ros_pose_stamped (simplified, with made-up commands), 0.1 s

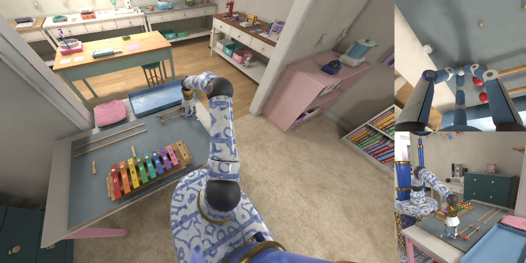R 622 -137 32, 0 0 -100, 77 64 0, 11, tips 0 -13 147, 13 7 147, -11 6 147. Base. Camera 6 117 721, 53 -27 -80, -46 -89 0
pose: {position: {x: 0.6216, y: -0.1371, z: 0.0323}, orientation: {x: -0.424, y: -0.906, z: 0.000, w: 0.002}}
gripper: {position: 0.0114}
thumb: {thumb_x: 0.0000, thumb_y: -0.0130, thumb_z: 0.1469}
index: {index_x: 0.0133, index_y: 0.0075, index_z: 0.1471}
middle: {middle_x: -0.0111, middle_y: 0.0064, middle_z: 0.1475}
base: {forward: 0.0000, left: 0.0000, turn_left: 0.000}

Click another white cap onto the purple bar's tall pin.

pose: {position: {x: 0.6216, y: -0.1371, z: 0.0322}, orientation: {x: -0.424, y: -0.906, z: 0.000, w: 0.002}}
gripper: {position: 0.0000}
thumb: {thumb_x: 0.0000, thumb_y: -0.0081, thumb_z: 0.1440}
index: {index_x: 0.0063, index_y: 0.0035, index_z: 0.1431}
middle: {middle_x: -0.0031, middle_y: 0.0024, middle_z: 0.1425}
